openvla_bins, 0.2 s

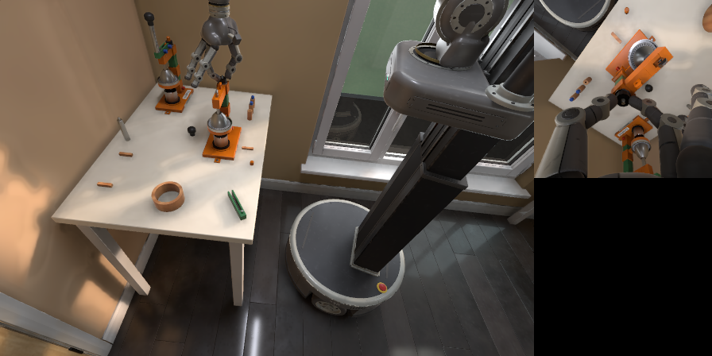R -152 -356 858, -8 67 74, -81 38 -44, 18, tips 0 -22 175, 30 114 166, 0 20 178, -30 110 169. Base. Camera 1426, 8 -67 -74

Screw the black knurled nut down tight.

128 128 128 128 128 128 6 128 127 128 128 125 129 128 129 128 128 128 128 128 128 128
